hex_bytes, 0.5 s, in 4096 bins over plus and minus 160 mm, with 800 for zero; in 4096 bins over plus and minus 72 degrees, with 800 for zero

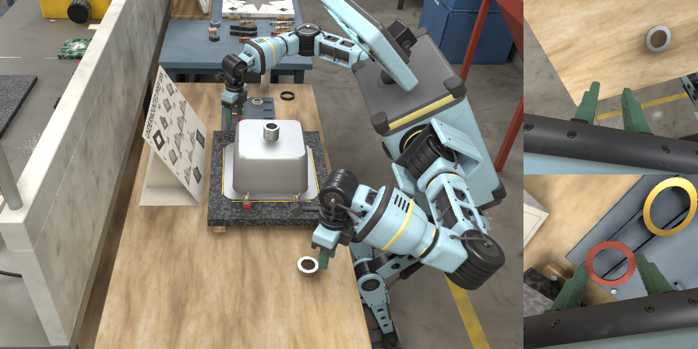R -68 1029 1590, -1 100 1, 47 0 88, 67. L 181 886 781, 0 100 0, 50 0 87, 31. Base. Camera 1076, 2 63 77, 100 -3 0

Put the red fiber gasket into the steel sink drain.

4E354B38E80080080074C800800800800800800B7D800800800
